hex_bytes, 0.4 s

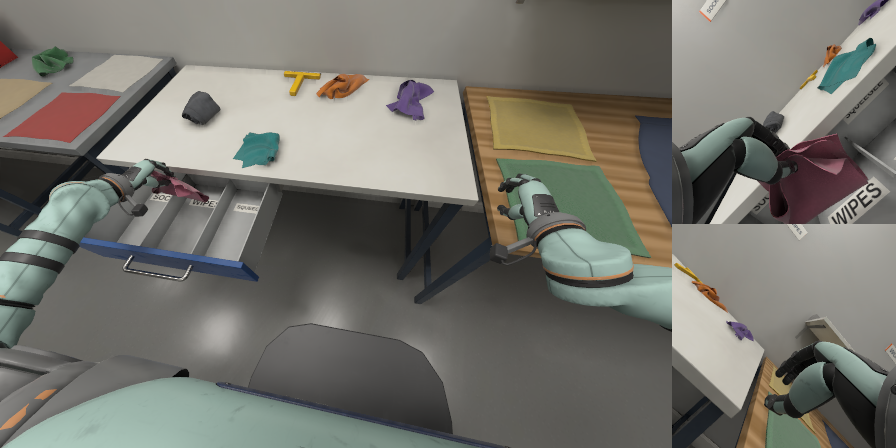R 329 377 271, 10 82 57, 13 -58 81, 25, tips 12 21 104, 18 58 105, 3 58 105. L -478 464 419, 8 90 43, -15 44 -88, 1, tips 13 -34 104, 16 -47 105, 4 -48 105. Base. Head 10 50. Camera 1306, -3 87 50, 100 3 0

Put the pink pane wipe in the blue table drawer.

800800800800800800AF78008008008008008008008008007F680D8E68167FA800FFF800800800800800800800800800800800800800800
